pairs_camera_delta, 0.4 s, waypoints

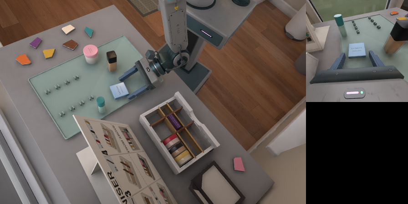R -99 -55 808, -84 51 17, -43 -83 36, 74. Camera 721, 14 -45 -88

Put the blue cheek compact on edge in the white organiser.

position x=+0 y=+0 z=+0 rotation rx=+0.0 ry=+0.0 rz=-0.1 grip=-40
